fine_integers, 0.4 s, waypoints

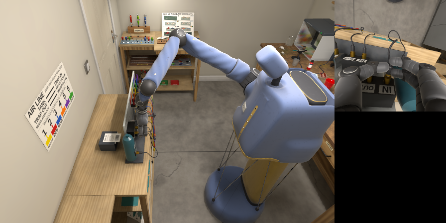R 806 30 1032, 6 8 -99, -15 99 7, 1, tips 0 -14 159, 15 7 161, -15 12 160. Base. Camera 656 935 2076, -1 -73 -69, -100 1 0
80565,3015,103179,-2329,30602,1199,70,0,-1386,15880,1517,664,16087,-1517,1204,16034,0,0,0

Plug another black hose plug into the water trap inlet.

81362,2804,103179,-2712,30788,-85,0,0,400,14678,1517,-836,15086,-1517,-323,15135,-3,6,6
